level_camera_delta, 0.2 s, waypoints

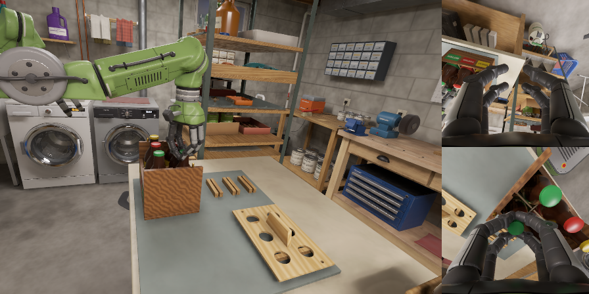R -76 247 592, 0 100 1, -92 0 40, 0, tips 19 -5 146, 18 6 146, -18 6 147, -18 -5 147. L -465 191 740, 41 90 16, -55 10 83, 23, tips 19 20 146, 18 -20 147, -18 -20 146, -18 20 146. Base. Camera 431, 4 34 94, 99 -11 0

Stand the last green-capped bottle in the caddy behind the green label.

R500502500500500500500t500499498i500496496m500495495r500505495 L501500500500500500501t500500500i500500500m500500500r500500500 B500500500
